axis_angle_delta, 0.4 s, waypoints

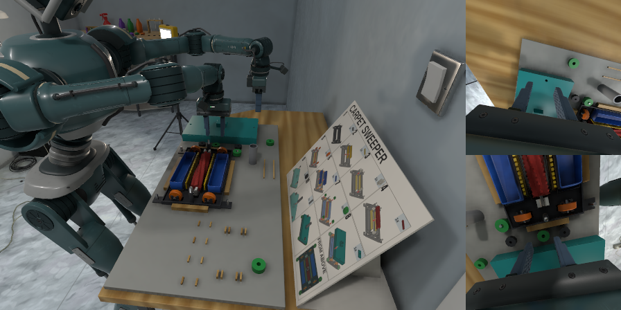R 386 172 77, 0 0 -100, -100 0 0, 42. L 531 299 129, 0 0 -100, 1 -100 0, 42. Base. Camera 553 -661 543, -10 83 -55, 99 12 0

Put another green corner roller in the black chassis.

right position: 0.0 0.1 -5.0; rotation: 0.29 -0.40 -0.87 0.6
left rotation: 0.77 -0.12 0.63 0.1
